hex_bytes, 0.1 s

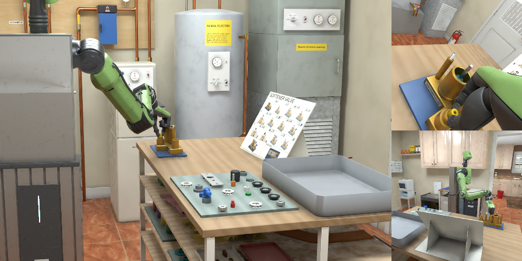R -158 491 2569, 2 100 1, 75 -2 66, 3, tips 15 33 124, 16 58 126, 7 44 66, -10 41 59. Base. Camera 1401, 0 18 98, 100 0 0

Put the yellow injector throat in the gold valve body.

800800800800800800F498007EA801801817802800800800800800800800800800
